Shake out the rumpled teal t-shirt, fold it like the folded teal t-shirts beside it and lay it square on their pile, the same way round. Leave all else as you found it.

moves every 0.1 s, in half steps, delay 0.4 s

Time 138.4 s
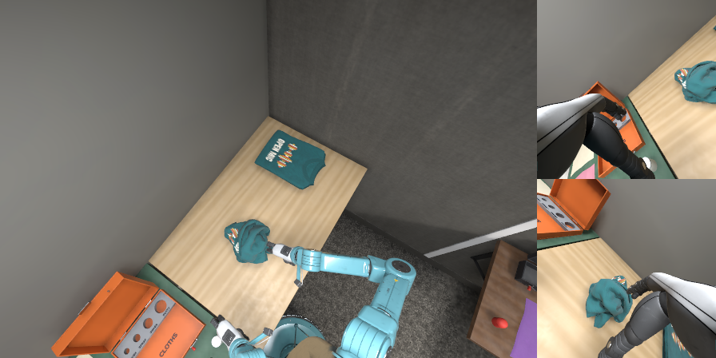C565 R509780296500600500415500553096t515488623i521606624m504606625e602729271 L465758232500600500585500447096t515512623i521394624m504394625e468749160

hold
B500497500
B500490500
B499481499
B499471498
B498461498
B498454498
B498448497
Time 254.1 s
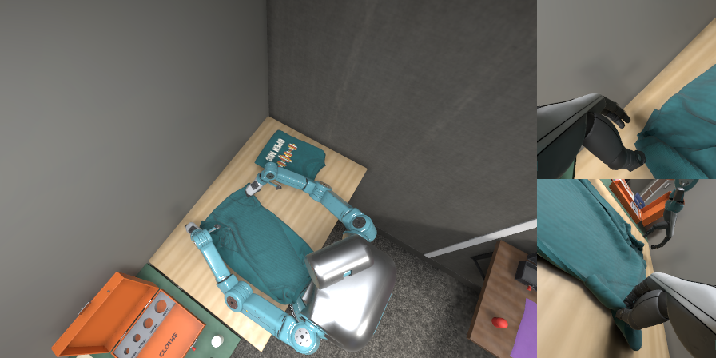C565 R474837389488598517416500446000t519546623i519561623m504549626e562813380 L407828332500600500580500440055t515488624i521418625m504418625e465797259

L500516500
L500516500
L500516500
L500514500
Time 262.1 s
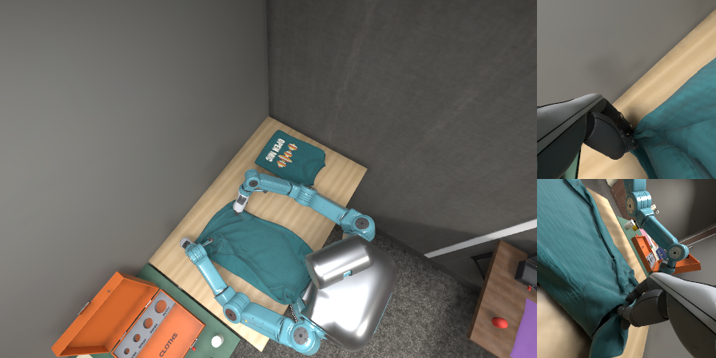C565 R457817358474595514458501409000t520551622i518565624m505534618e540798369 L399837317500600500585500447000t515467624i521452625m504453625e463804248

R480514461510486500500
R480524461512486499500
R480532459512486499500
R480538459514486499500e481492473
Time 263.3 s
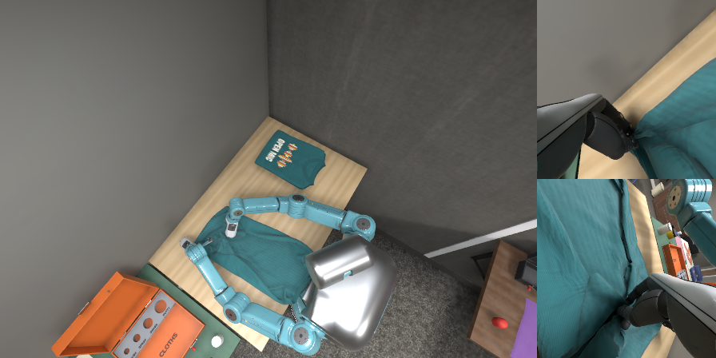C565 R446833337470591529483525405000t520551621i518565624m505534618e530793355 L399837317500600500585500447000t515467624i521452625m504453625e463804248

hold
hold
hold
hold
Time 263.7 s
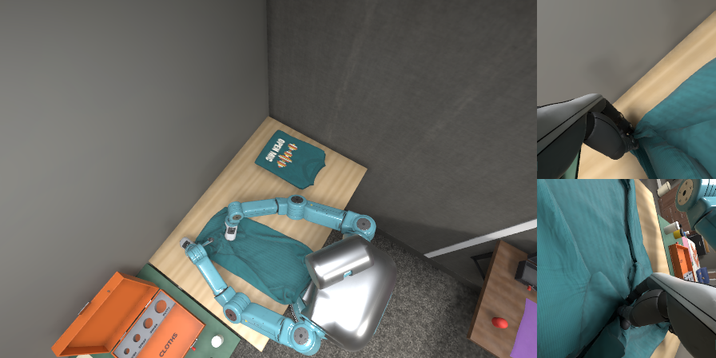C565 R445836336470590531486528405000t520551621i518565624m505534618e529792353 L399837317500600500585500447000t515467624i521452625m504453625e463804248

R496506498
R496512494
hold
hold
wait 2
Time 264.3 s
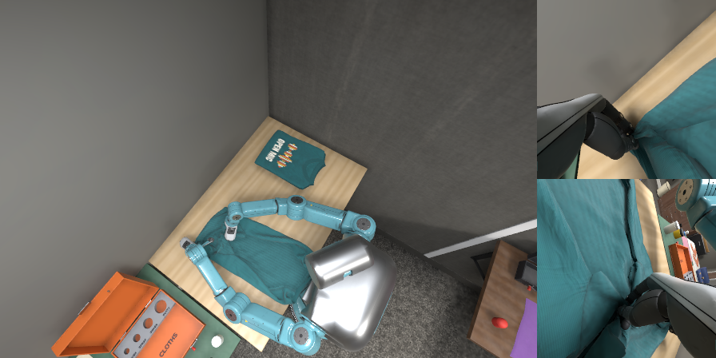C565 R444837336470590531485528405000t520551621i518565624m505534618e528792352 L399837317500600500585500447000t515467624i521452625m504453625e463804248

Rt501527482i502477492m500501500
Rt499510493i503486496m499513504
Rt496485501i503499500m499526507
Rt495472503i503506501m499535507
Rt495470503i501508501m500528503
Rt498480502i501508501m500520500
Rt500493500m500512499
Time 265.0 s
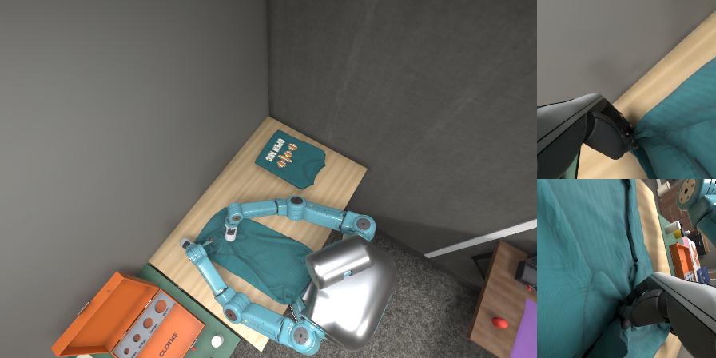C565 R444838335470590531486528405000t520550621i520564624m505541620e528793352 L399837317500600500585500447000t515467624i521452625m504453625e463804248

R498500500t501500500i500500501m500502500
Ri500499500m500496501
Rt500507499i499497499m500500501
Rt501516497i499492498m500498499
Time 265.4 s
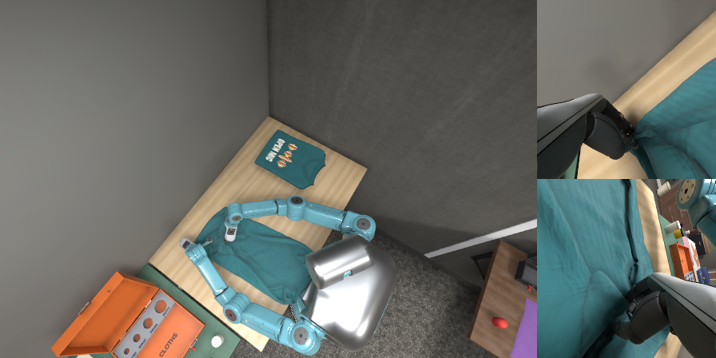C565 R444838335470590531486528405035t515522624i521571625m504573625e528793352 L399837317500600500585500447000t515467624i521452625m504453625e463804248

Rt502522495i499488497m500496499
Rt501516496m500496499
Rt500505499i500496499
Rt499498502i500500501m500499500
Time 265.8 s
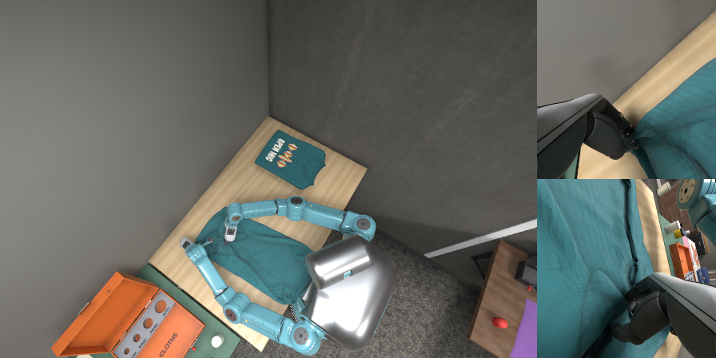C565 R444838335470590531486528405032t515525624i521570625m504575625e528793351 L399837317500600500585500447000t515467624i521451625m504453625e463804248

R502490502498502500500t499494502i500502501e501490512
R502476502496504502500t499494502i500503501e505480522
R502466502494506502500m500500501e505476522
R504464502492506502500t499486502i501508501m500499501e505476520
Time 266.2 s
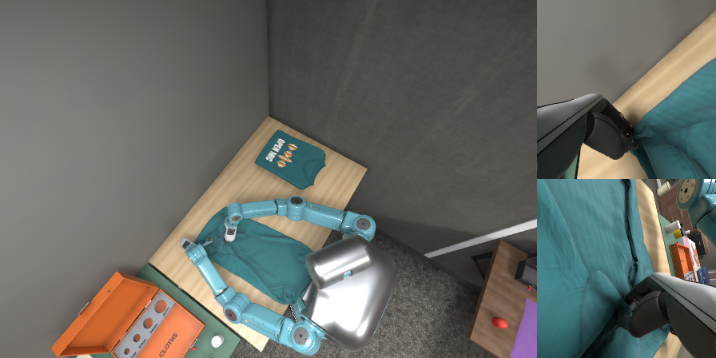C565 R444838335470590531486528405009t517542620i520560623m504571624e528793351 L399837317500600500585500447000t515467624i521451625m504453625e463804248

R504464502492506502500t500487502i501508502m500500501e505480518
R502464504492506502500i500506501e505484514
R502464502492506502500m500501500
R502464502494506500500i500501500
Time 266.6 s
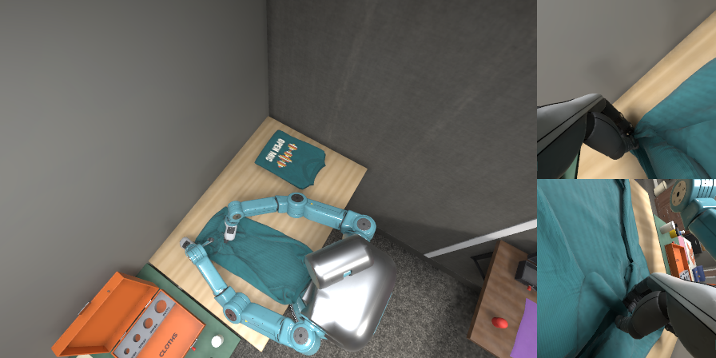C565 R445832335470591529482525405017t515535623i521563624m504571625e529788356 L399837317500600500585500447000t515467624i521451625m504453625e463804247

R504476500496504500500
R502490500
hold
hold
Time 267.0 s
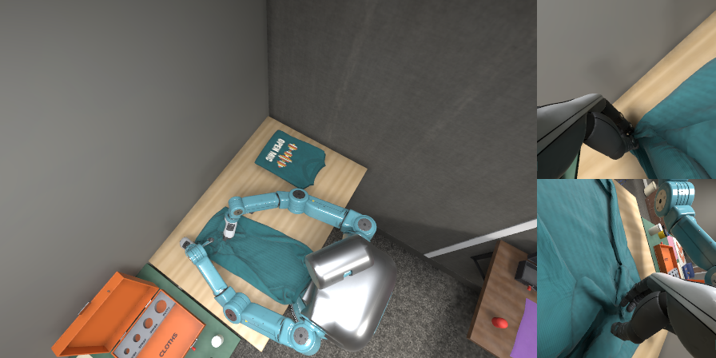C565 R445826336471592525478519404032t515523624i521570625m504571625e530786358 L399837317500600500585500447000t515467624i521451625m504453625e463804248

hold
hold
hold
R498500498
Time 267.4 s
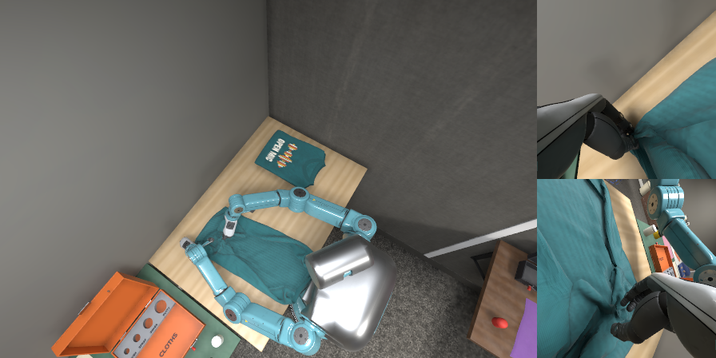C565 R446822336471593524477518404033t515523624i521571625m504571625e530785359 L399837317500600500585500447000t515467624i521451625m504453625e463804248

hold
hold
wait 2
R506492510494514500500t500495500i500505500m500504500
R511484523490528498500t500489500i500510500m500510500
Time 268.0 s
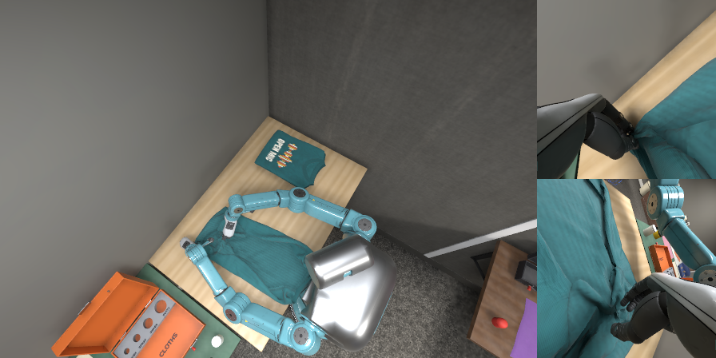C565 R445822336471593524477518404033t515523624i521571625m504571625e530785359 L399837317500600500585500447000t515467624i521451625m504453625e463804248

R513480529490534498500t500489500i500510500m500510500
R513480529490536498500i500507500m500507500
R513480529488536497500
R513480529488534497500
R513480529490534498500
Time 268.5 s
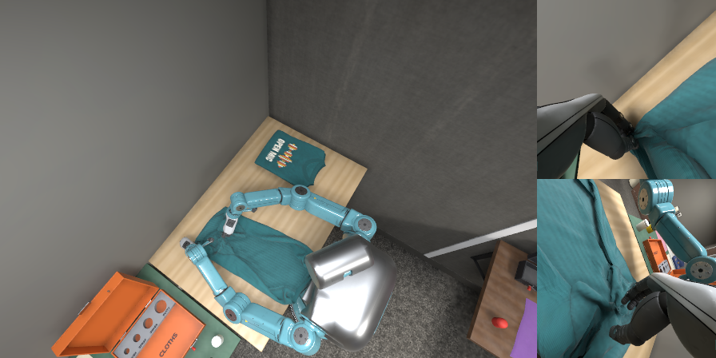C565 R447820339476594524461513409050t515514625i521579626m504579625e533785363 L399837317500600500585500447000t515467624i521451625m504453625e463804248

R513480529490534498500
R513480529488534497500e521490527
R513480527488534497500
R513480527490534498500
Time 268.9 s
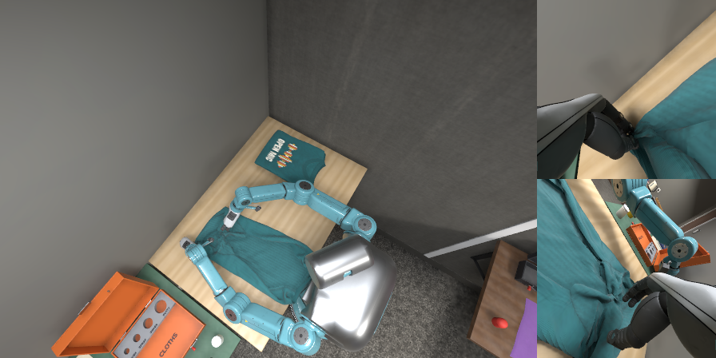C565 R450816345483596521442508419056t515511624i521582626m504582625e536785368 L399837317500600500585500447000t515467624i521451625m504453625e463804248

R513480529490534498500
R513480529490534498500
R513480529488534497500
R513480529488536497500
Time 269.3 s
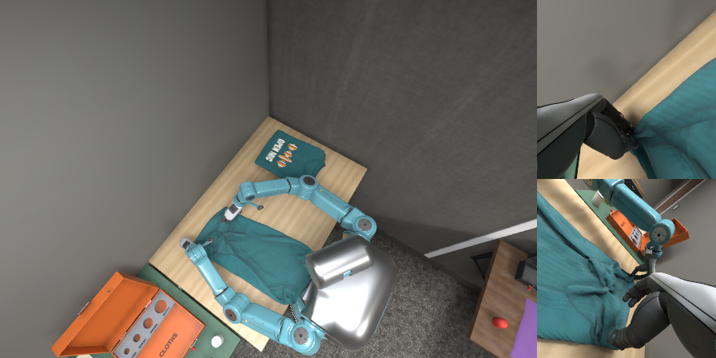C565 R453812350490598517423503436056t515511624i521582626m504582625e541784374 L399837317500600500585500447000t515467624i521451625m504453625e463805247

R515480529490536498500
R515480529490534498500
R515480529488534497500
R513480529488534497500
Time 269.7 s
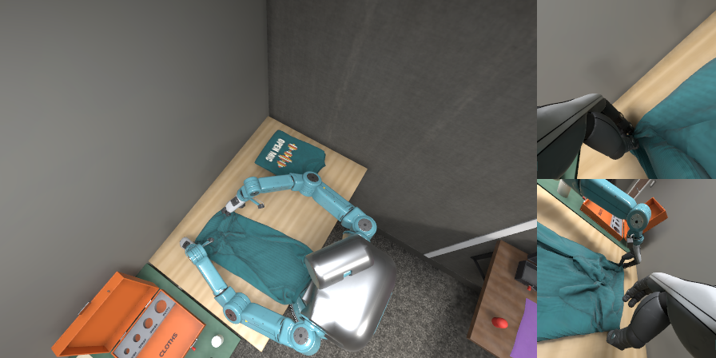C565 R456808356495599511409500458056t515511624i521582626m504582625e544783378 L399837317500600500585500447000t515467624i521451625m504453625e463805248

R513482527490532498500
R507488518494520498500
hold
R500500500
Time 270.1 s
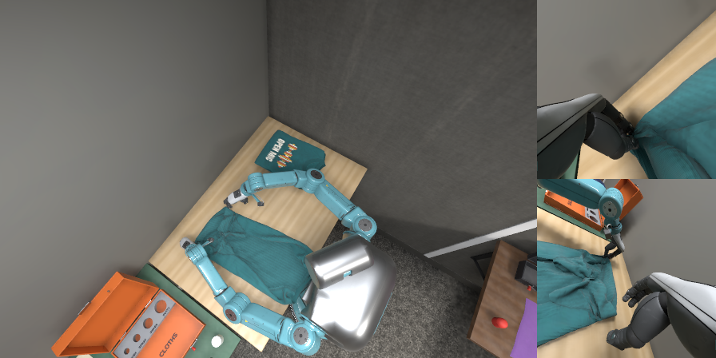C565 R459803362499600503402499483056t515511624i521582626m504582625e548781381 L399837317500600500585500447000t515467624i521451625m504453625e463805247

hold
R498504500502502500500
R478524499502514500500
R458544496500526500500
R448554496500532500500
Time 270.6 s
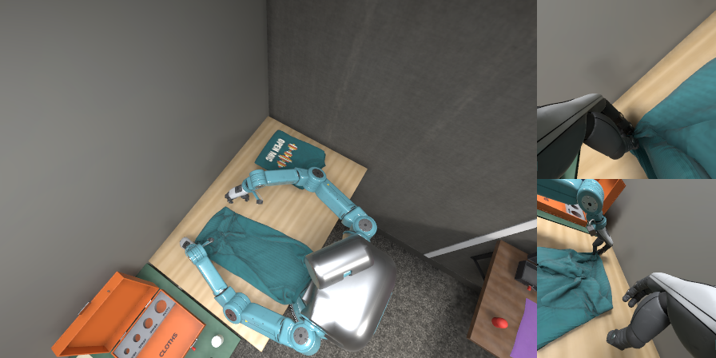C565 R460801365500600500400500495056t515511624i521582626m504582625e549780382 L399837317500600500585500447000t515467624i521451625m504453625e463805248

R448554498500534500500
R448554498500534500500
R448556498500534500500e460506456
R448554498502534502500e458504450 Le496494496
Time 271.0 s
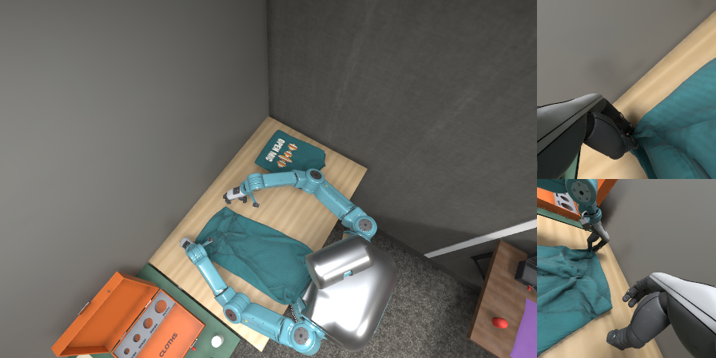C565 R456806365500600500400500505056t515511624i521582626m504582625e546781380 L399837317500600500585500447000t515467624i521451625m504453625e463805248

R452548498502532502500
R470530497502520502500
R490512500
R500502502500502500500
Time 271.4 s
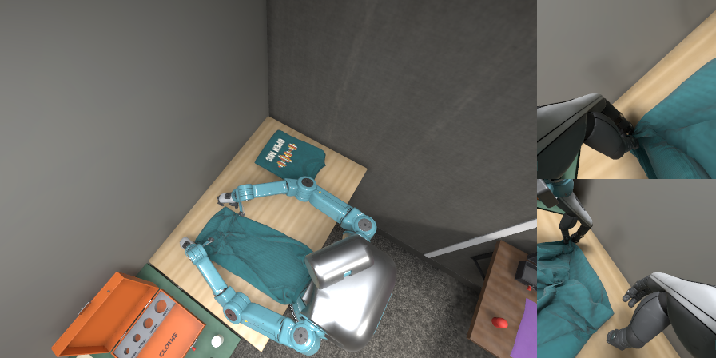C565 R443819364501600499405501532056t515511624i521582626m504582625e536784368 L399837317500600500585500447000t515467624i521451625m504453625e463804247

hold
hold
hold
hold
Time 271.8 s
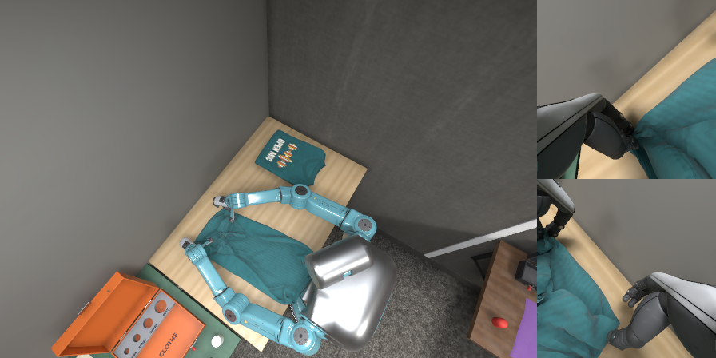C565 R438825364500600500410500544056t515511624i521582626m504582625e532785363 L399837317500600500585500447000t515467624i521451625m504453625e463804247

hold
R496522502
R494544504
R492554504
R494550504
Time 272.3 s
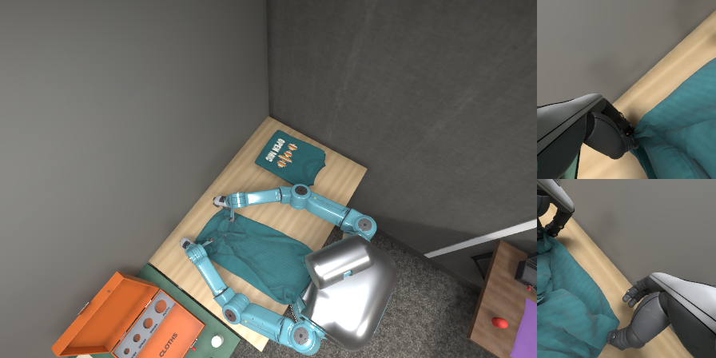C565 R438825364500600500410500544056t515511624i521582626m504582625e532785363 L399837317500600500585500447000t515466624i521451625m504453625e463804247

R496538502
R498524502
R500516500
R500516500
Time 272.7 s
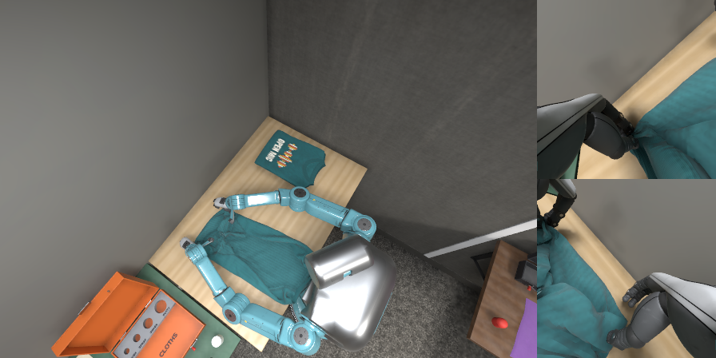C565 R437833365501600500410501544056t515511624i521582626m504582625e532788361 L399837317500600500585500447000t515466624i521451625m504453625e463804247

R500516500
R500516500
hold
hold
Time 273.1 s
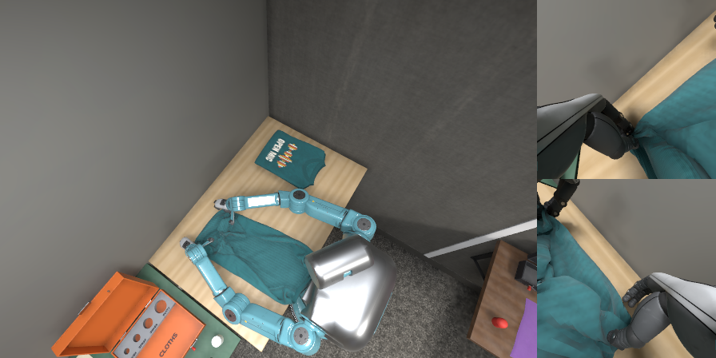C565 R437838365501600500410500544056t515511624i521582626m504582625e531791359 L399837317500600500585500447000t515466624i521451625m504453625e463804247

hold
Rt500503500i500497500m500497500
Rt500506500i500495500m500495500
Ri500495500m500495500
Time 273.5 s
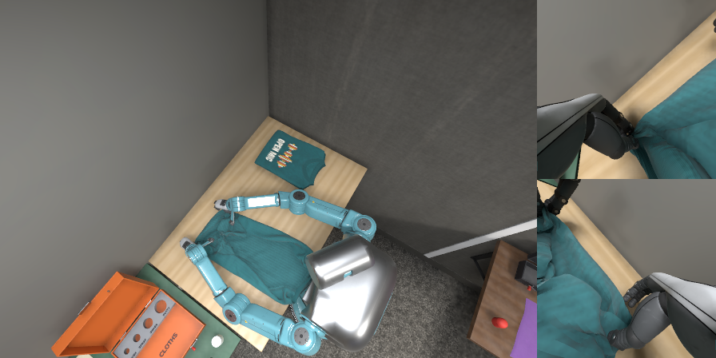C565 R437839365501600500410501544056t515511624i521582626m504582625e531791359 L399837317500600500585500447000t515466624i521451625m504453625e463804247

Ri500495500m500495500
Ri500495500m500495500
Ri500495500m500495500
Rt501500500i500494500m500495500
Ri500494500m500495500
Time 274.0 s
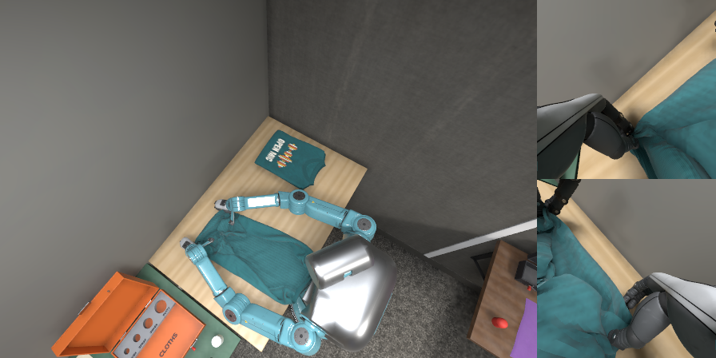C565 R437839365501600500410501544050t514513624i521578626m504578625e531791359 L399837317500600500585500447000t515466624i521451625m504453625e463804247

Ri500494500m500495500
Ri500494500m500495500
Ri500494500m500495500
Ri500494500m500495500
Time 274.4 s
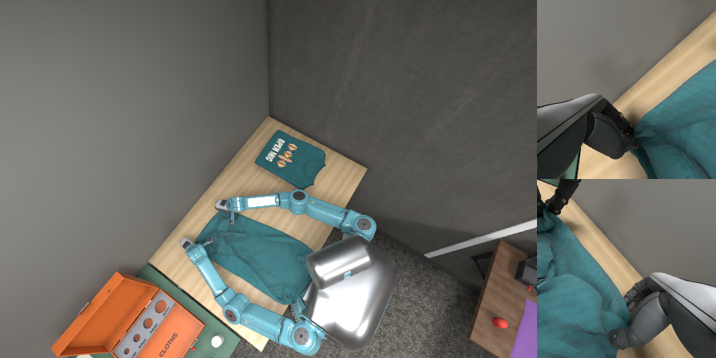C565 R437839364501600500410501544044t514513624i521572626m504572625e531791359 L399837317500600500585500447000t515466624i521451625m504453625e463804247

Ri500494500m500495500
Ri500494500m500495500
Ri500493500m500495500
Ri500493500m500495500
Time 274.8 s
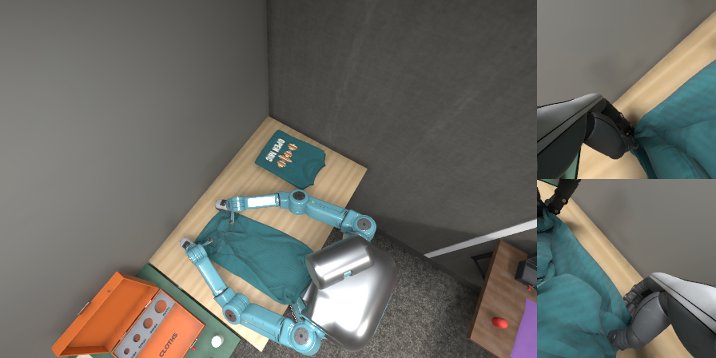C565 R437839365501600500410501544037t515512624i521564626m504565625e531791359 L399837317500600500585500447000t515466624i521451625m504453625e463804247

R502512502i500493499m500495499
Ri500492499m500495500
Ri500493498m500495500
Rm500495500
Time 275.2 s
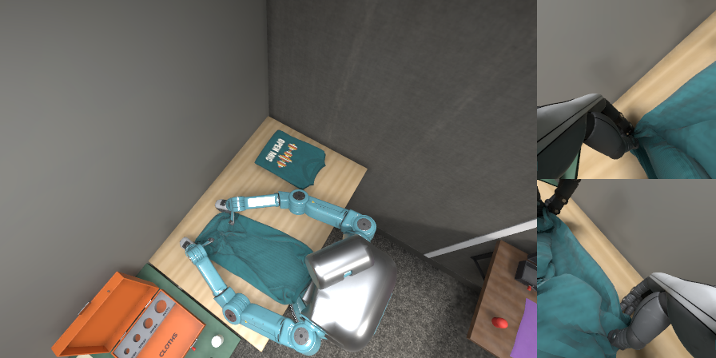C565 R437839365501600500410501544031t515512624i521557626m504559626e531791359 L399837317500600500585500447000t515466624i521451625m504453625e463804247

Rm500495500
Rm500495500
Rt501514500i499496499m500498499
Rt502531494i498486493m500493495
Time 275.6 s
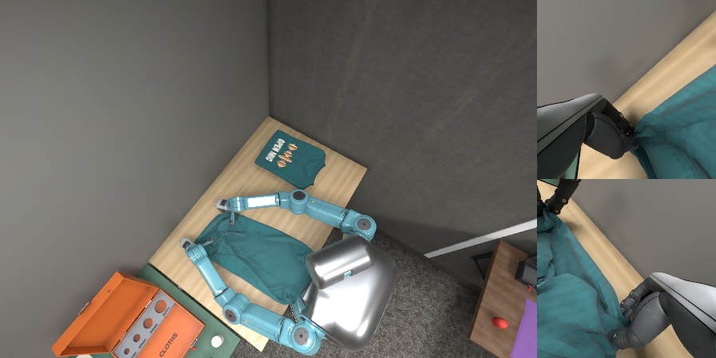C565 R437839365501600500410501544024t515512624i522550625m504553625e531791359 L399837317500600500585500447000t515466624i521451625m504453625e463804247

R500512502t504545486i496477487m501489493
Rt505543483i497477486m501487493
Rt505538484
Rt505539483m501490495
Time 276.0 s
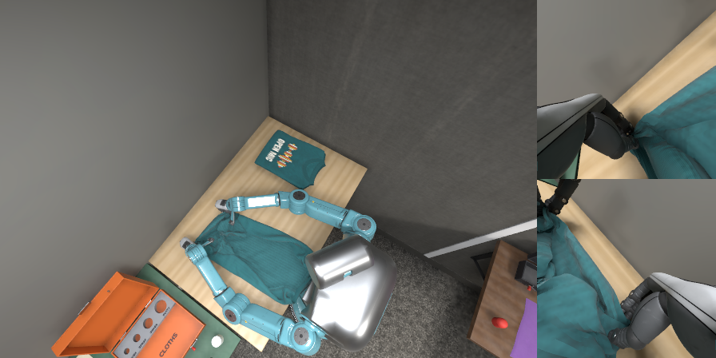C565 R437839365501600500410501544020t515513624i521547625m504548625e531791359 L399837317500600500585500447000t515466624i521451625m504453625e463804247

Rt505541483
Rt505541482
Rt505542482
Rt505542481
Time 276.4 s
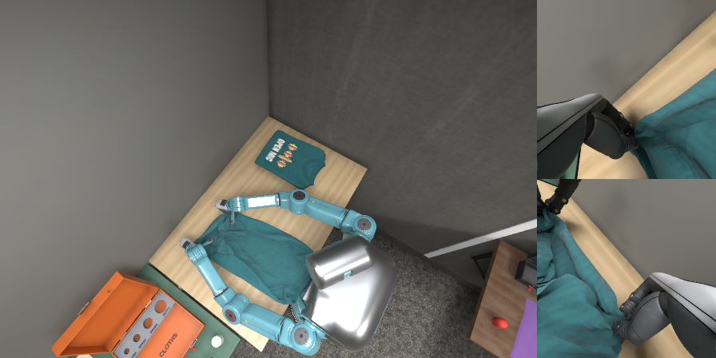C565 R437839365501600500410501544001t515526623i520541622m505543622e531791359 L399837317500600500585500447000t515466624i521451625m504453625e463804247

hold
R500508502 L500500500
R498496504502502502500 L502492498500500502500
R498484504502504504500 L506486498502500502500
R498476502502504506500 L508482496502500504500
R498470502504504506500 L508480496502500504500
R496470502504506504500 L508482496502500504500
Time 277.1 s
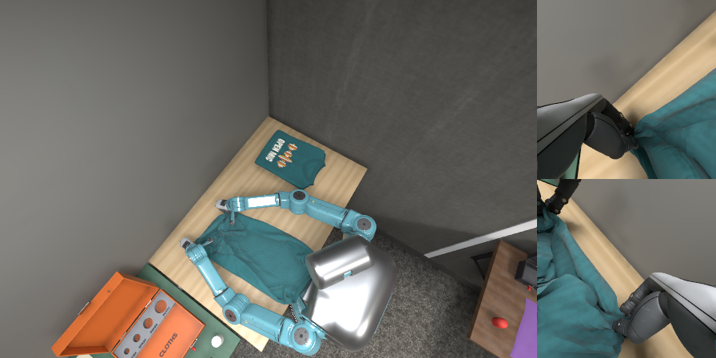C565 R437839365501600500410501544001t515527624i520542623m505543623e531791359 L399837317500600500585501447000t515466624i521451625m504453625e463804247

R498468502502506504500 L510478496504500504500
R506458496504504506500 L514466495504500506500
R512450493506502508500e515482529 L516454491506500508500
R514448493506504510500 L519448489506500508500
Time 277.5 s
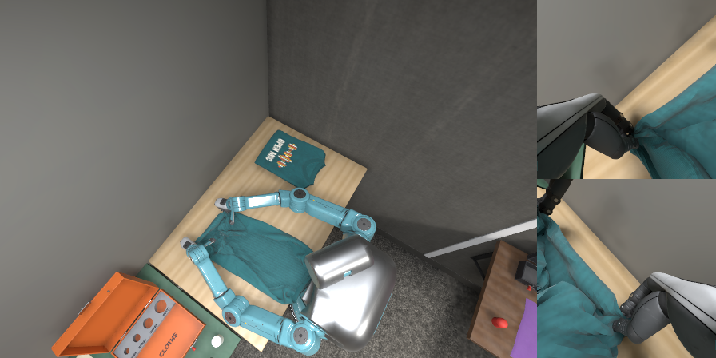C565 R436834365497600502412496547000t515527624i520542623m505543624e532790361 L401832316497600502585504447000t515466624i521451625m504453625e462805244

R514448493504504508500 L519448489506500508500
R512448493504504508500 L519448489506500508500
R512448491506504508500 L519450489506500508500
R514448491506504508500 L519450489506500508500
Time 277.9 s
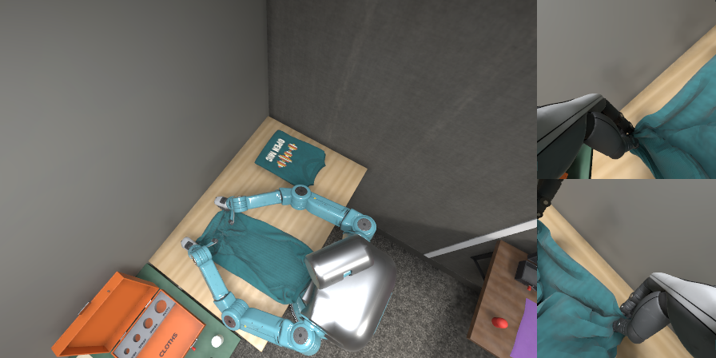C565 R437825365492600505413490549000t515527624i520542623m505543624e535786366 L404824315491599505584510447000t515466624i521451625m504453625e461806240

R512454493506502508500 L516454491504500506500
R506476496 L510472494502500504500
R502494500
hold
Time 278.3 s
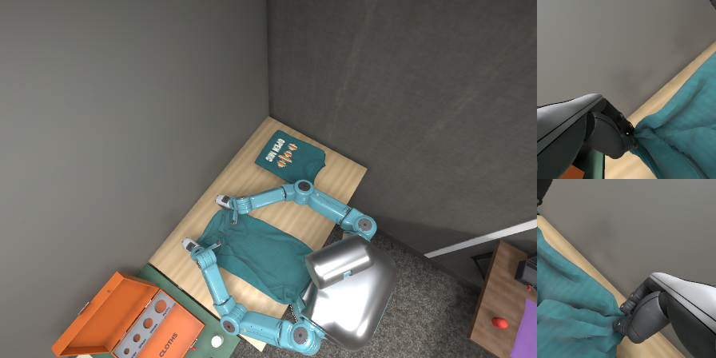C565 R440813363485598509416483551000t515527624i520542623m505543624e537783369 L408813313485598510584518448000t515466624i521451625m504453625e460806236

hold
hold
hold
hold
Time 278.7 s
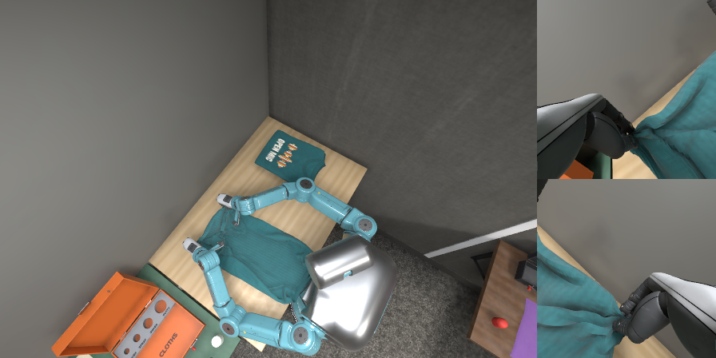C565 R441809362482598511417479551000t515528624i520543623m505544624e537782370 L409808312482598511583521448000t515466624i521451625m504453625e460805236

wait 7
R500490500 L500492500
R500474498e499506482 L502474500e512486511
R502454498500500502500e500506466 L502454498502500502500e521472515
R504446498e500494460 L502444498e525460517
R502448500e500482460 L500448498e521456517
R498458502e500478462 L500458502e521456515
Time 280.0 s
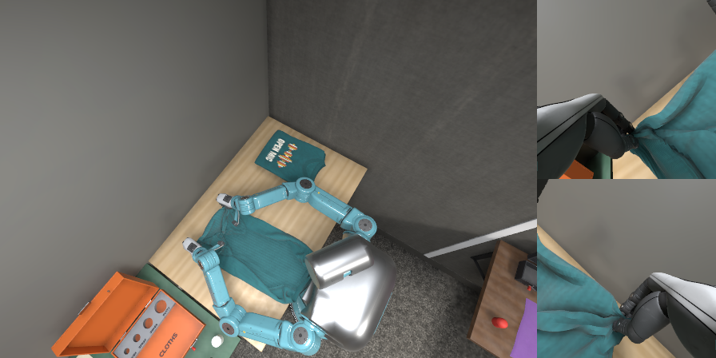C565 R441807362483598511417479551000t515528624i520543623m505544624e537782370 L409807312482598511583521448000t515466624i521451625m504453625e460805236

R498462502e500476462 L500462502e521458513
R500470500e500478460 L498470500e524462511
R498488500e500490464 L498486502498500500500e522476511
R498502502500500498500e497502478 L498500502e512492509
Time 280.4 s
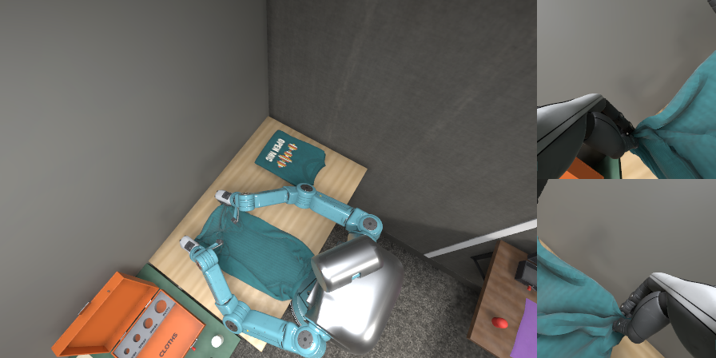C565 R441796362482598511417479551000t515528624i520543623m505544624e537781362 L410796311482598512583522449000t515466624i521451625m504453625e464797239

hold
L498500500
R500494498 L500494498502500500500
hold
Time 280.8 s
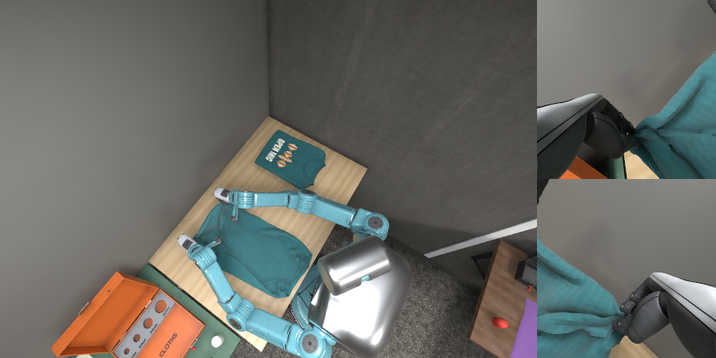C565 R441791362482598511417479551000t515528624i520543623m505544624e537776354 L410791312482598511583521448000t515466624i521451625m504453625e469789242

hold
R502496498500500502500 L502496500
R512472493502500504500 L512472493502500504500
R523450487504500506500 L523448485504500506500
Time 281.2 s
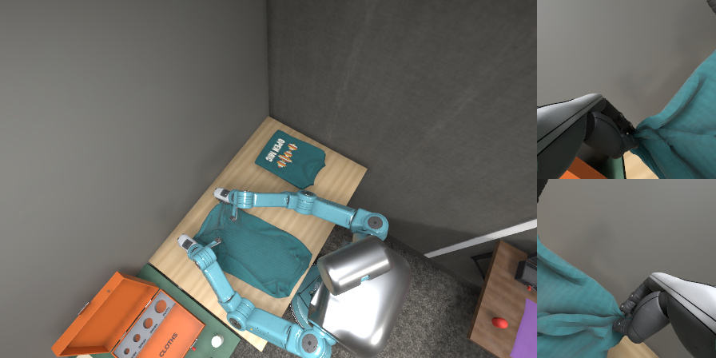C565 R441791362483598511417480551000t515528624i520543623m505544624e537777353 L409791312482598511583521448000t515466624i521451625m504453625e470789242

R529436483506500508500 L527438481506500508500
R529436483506500508500m501489493 L527436481506500508500
R529436483506500508500 L527438481506500508500
R529436483506502508500 L527438481506500508500
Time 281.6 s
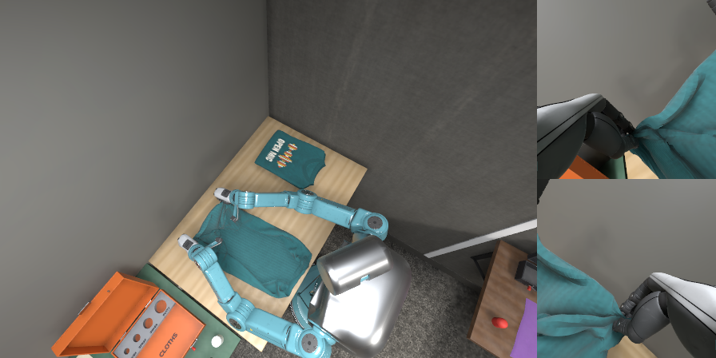C565 R443788361481597512417477551000t515528624i520543623m505544624e537778354 L411787311480597512583523449000t515466624i521451625m504453625e469789242

R529436483506502510500 L527436481506500508500
R529436483506500508500e505474518 L527436481506500508500
R529438483506500508500e509458528 L527438481506500508500
R529436483506500508500e513448533 L527438481506500508500
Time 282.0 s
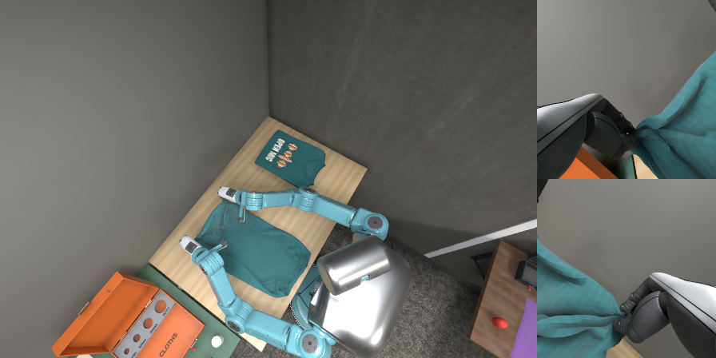C565 R450772357474595517419469550000t515528624i520543623m504544624e539776357 L417772306474595517581531450000t516466624i521450625m504453625e468787240

R529436483504500508500e515444531 L529436481506500508500
R527438483504500508500e515440527 L529438481504500506500
R525440485e515436521 L525440483502500504500
R525442485502500502500e515432517 L523442485
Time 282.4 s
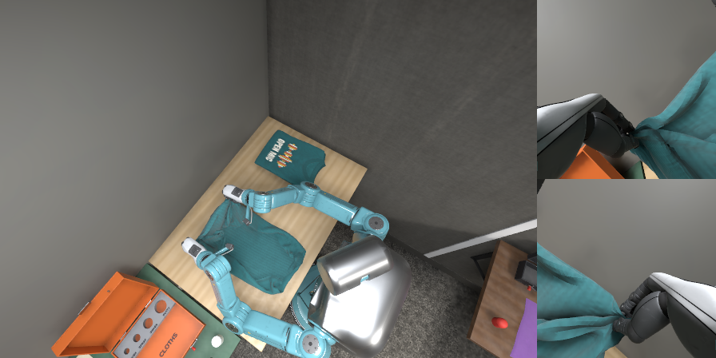C565 R455759354467592521422461549000t515528624i520543623m504544624e540768362 L423759303467592521578539451000t516465624i522450626m504453626e466783240

R523444485e517430513 L523442485502500502500
R523444487e518430509 L523444485
R523442485e516436503 L523444485
R523442485500500502500e518440501 L523444487
